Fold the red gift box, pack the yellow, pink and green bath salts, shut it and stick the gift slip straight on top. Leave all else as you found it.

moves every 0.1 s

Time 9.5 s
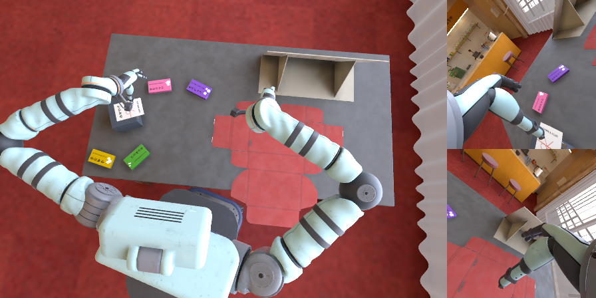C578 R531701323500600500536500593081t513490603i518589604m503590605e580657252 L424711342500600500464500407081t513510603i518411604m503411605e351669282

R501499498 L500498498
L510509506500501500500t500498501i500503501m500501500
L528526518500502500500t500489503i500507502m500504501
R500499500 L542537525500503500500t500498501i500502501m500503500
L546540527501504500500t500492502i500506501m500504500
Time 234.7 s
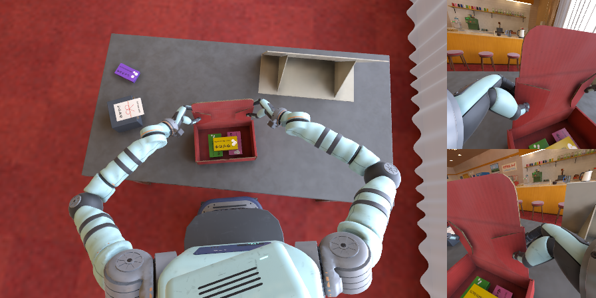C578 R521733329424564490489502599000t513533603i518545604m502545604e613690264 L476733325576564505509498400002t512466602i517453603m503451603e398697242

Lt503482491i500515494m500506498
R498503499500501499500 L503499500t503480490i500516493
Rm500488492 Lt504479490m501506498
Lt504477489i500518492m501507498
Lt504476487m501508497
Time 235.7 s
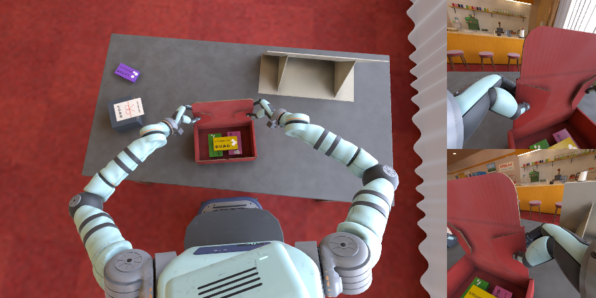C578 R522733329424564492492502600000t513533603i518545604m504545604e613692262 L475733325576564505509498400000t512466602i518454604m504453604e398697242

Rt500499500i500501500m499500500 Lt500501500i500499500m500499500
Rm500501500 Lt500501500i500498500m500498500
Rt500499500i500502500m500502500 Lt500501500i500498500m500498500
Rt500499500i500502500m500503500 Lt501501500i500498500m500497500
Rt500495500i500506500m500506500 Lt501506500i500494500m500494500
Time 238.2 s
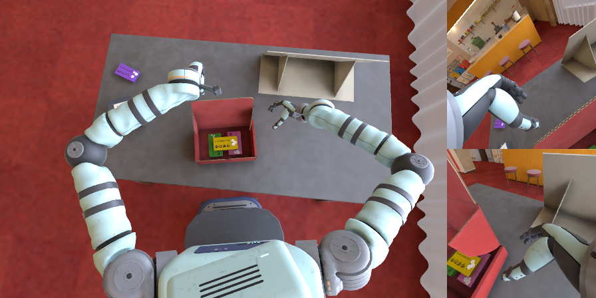C578 R546737325439573469492533594070t512498605i517581606m503580605e621669266 L484693341508600500507499400039t512497604i518446605m503446605e420653275

R504500496493499495500 L532499501500500508500i500504500m500504500
R502500496494499496500 L523502499i500504500m500505500
R501499497496499496500 L515501499501500500500i500504500m500505500
R501499498498499497500 L509501499i500504500m500505500
L504500499i500505500m500505500
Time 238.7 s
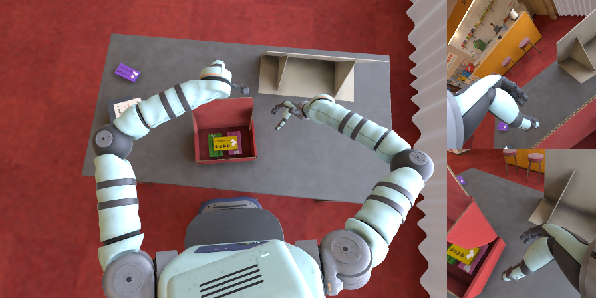C578 R548738324445574461493543590070t512498605i517581606m503580605e619668268 L497694342500600500508500400033t512497604i518451605m503453605e434652280

L501499499i500505500m500505500
Li500505500m500504500
Lt500492500i500502499m500501499
Lt501478498i499510495m500504497
Lt500493500i500502500m500501500
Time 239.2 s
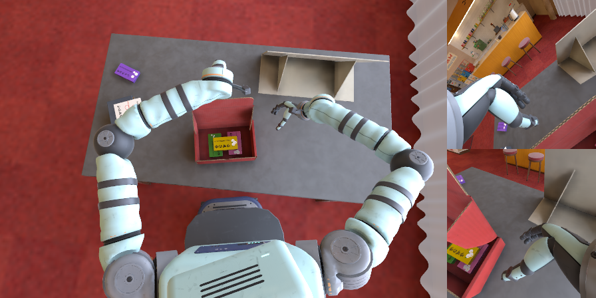C578 R548738324446574461493543590070t512498605i517581606m503580605e619668268 L497694342500600500508500400019t513490604i517459604m503458604e434652280

Lt500493500
Lt500495501
Lt500493500
R498498498 L499499498t500492500
Lt500491500
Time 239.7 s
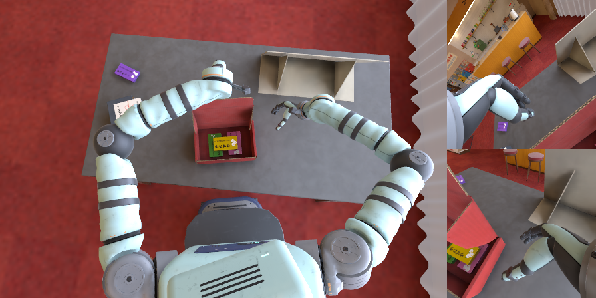C578 R548738324446574461493543590070t512498605i517581606m503580605e619668268 L497694342500600500508500400008t513479604i518459605m503459605e434652280

hold
Lt500493500
Lt500494500
L499503497t500494500
R499499499 L499511493t500494500
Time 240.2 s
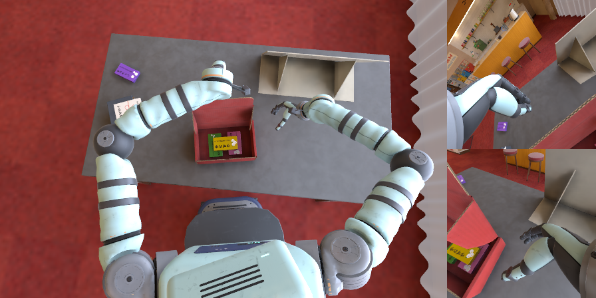C578 R548738324446574461493543590070t512498605i517581606m503580605e619668268 L497695342500600500508500400000t513469605i518459605m503459605e434653280

L499516488t500494500
L500514482t501488495i499508497m500504498
L501511474t502479490i498514493m501507496
L501508468t501488494i499509496m501504498
L501506464t502490496i499507497m500502499e492497498
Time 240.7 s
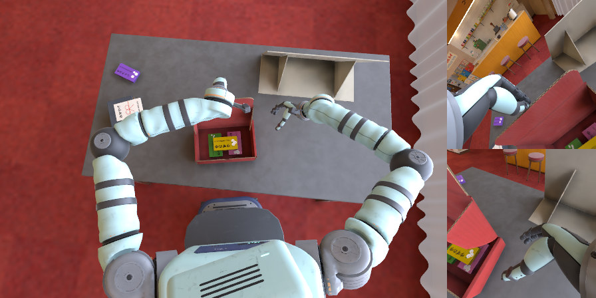C578 R548738324446574461493543590070t512498605i517581606m503580605e619668268 L498703331500600501508501400000t512463603i519459605m504460604e429656279

L502505461t501499500i499501500m499499501
L502507459
L502512457t500499499
L502517456
L502521457
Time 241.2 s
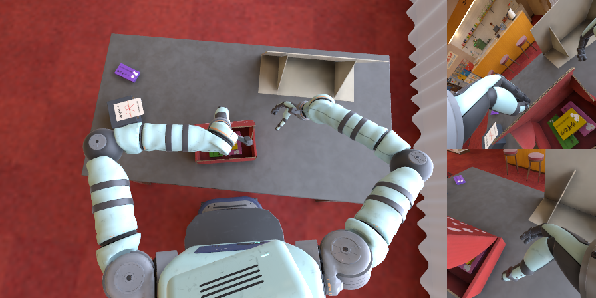C578 R548738324446574461493543590070t512498605i517581606m503580605e619668268 L499709308500600501508501400000t512464603i518457606m503459605e427656278

L502525459
L501529462m501501499
R485501499 L501533466
R458507500 L501535469
R440511501 L501538474
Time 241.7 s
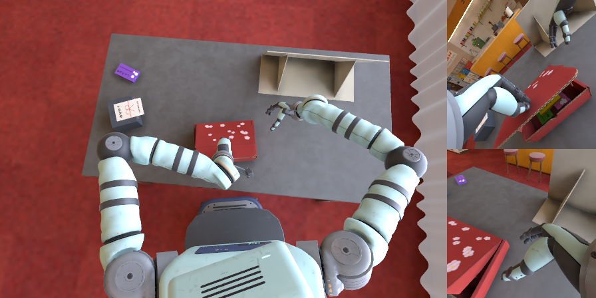C578 R540740324446574460493543590070t512498605i517581606m503580605e614670272 L501726289500600501508501400000t512465603i518458606m504459605e431665278

R435512501 L500541479
R438512500501501500500 L499540483
R442512498503501500500 L500536487i500502499
R450513495506501500500 L500531491
R458514492508500501500 L500525494
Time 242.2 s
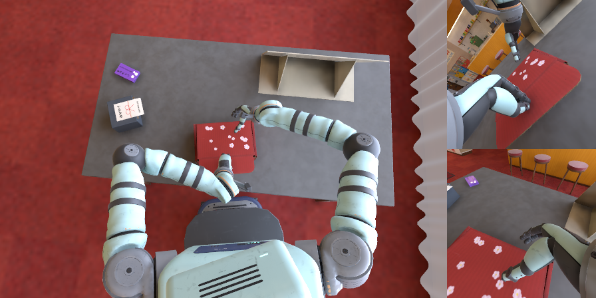C578 R507748324446575464493540592070t512498605i517581606m503580605e592679282 L501747281500600500508500400000t512465603i518458605m504459605e434681274

R470514491509500501500 L500517497
R484511491510500501500e491516496 Lt502485494i499511495m500505498
R494508492510500501500e500514494 L501499493t504472485i497520490m500509495
R499508492509500500500 L501495482499500500500t506466478i496523486m501512493
R501505494507501500500 L502501474496500500500t505470480i495519488e498519491
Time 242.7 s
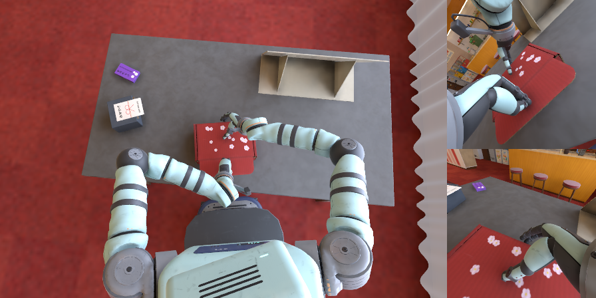C578 R499755320445580476492523597070t512498605i517581606m503580605e588688280 L501751277500600499508499400000t512459602i518463604m504460604e435686273

L503514473493500500500i496520488m500511493e499525486
R500500498 L502522479i497519488e500524486
L501519492501500500500t505478486i498515491m501509495e498523485
L500518501508500500500t502490495i499507497m500504498e497525483
L499519504514500500500t501495497i501503499m500502499e499527480
